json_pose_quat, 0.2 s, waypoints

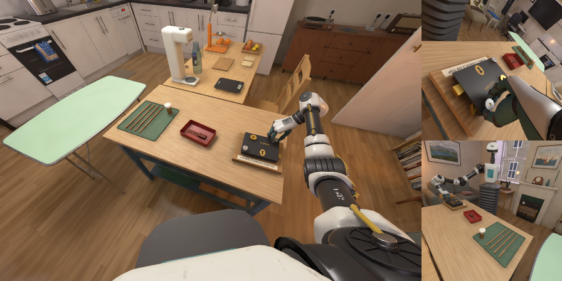R 488 -426 838, 0 0 -100, 11 99 0, 22, tips 16 26 124, 24 62 126, 6 64 125, -10 40 66, -22 39 60. Base. Head -9 50. Camera 91 -16 1424, 60 -9 -80, -15 -99 0
{"arm": {"position": [0.488, -0.426, 0.838], "rotation": [0.002, 0.053, 0.999, 0.002], "gripper": 0.022, "thumb": [0.016, 0.026, 0.124], "index": [0.024, 0.062, 0.126], "middle": [0.006, 0.064, 0.125], "ring": [-0.010, 0.040, 0.066], "little": [-0.022, 0.039, 0.060]}, "base": [0.000, 0.000, 0.000], "head": [-0.151, 0.872]}

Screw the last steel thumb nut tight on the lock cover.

{"arm": {"position": [0.487, -0.427, 0.838], "rotation": [0.001, 0.054, 0.999, -0.001], "gripper": 0.021, "thumb": [0.015, 0.025, 0.124], "index": [0.024, 0.061, 0.125], "middle": [0.006, 0.061, 0.125], "little": [-0.021, 0.039, 0.060]}}
